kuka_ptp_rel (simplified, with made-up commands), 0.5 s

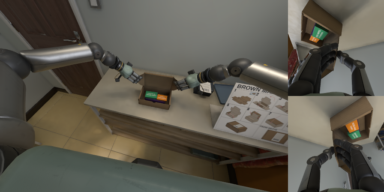R joints 87 51 -96 97 -41 9 -8, 636 -124 954, 30 61 -74, -85 52 8, 0, tips 0 -10 144, 23 4 146, 0 6 146, -23 8 146. L joints 93 50 -105 92 -38 17 -9, 647 144 954, 26 -62 -74, 87 48 -10, 0, tips 0 9 144, 23 -3 146, 0 -7 146, -23 -8 147. Torso joints 726. Base. Head 10 52. Camera 129 13 1445, 60 11 -79, 17 -99 0

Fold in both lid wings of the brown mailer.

R: PTP_REL {A1 -4.09, A2 1.97, A3 3.07, A4 11.27, A5 2.45, A6 -19.99, A7 21.19}
L: PTP_REL {A1 -2.99, A2 3.26, A3 2.67, A4 11.87, A5 2.77, A6 -19.73, A7 20.77}
